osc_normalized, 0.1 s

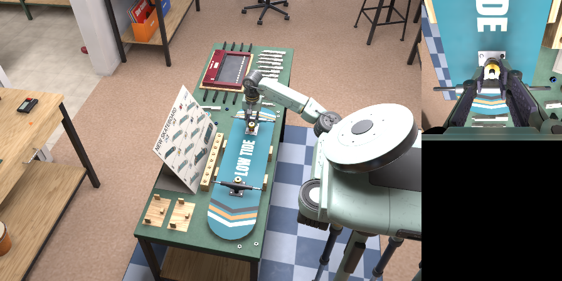R 534 -477 122, 0 -1 -100, 100 -1 0, 24. Base. Camera 336 786 1346, 21 -66 -72, -97 -24 -7

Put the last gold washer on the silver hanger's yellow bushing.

[0.000, 0.000, 0.000, 0.000, 0.000, 0.000, 0.78, 0.000, 0.000, 0.000]
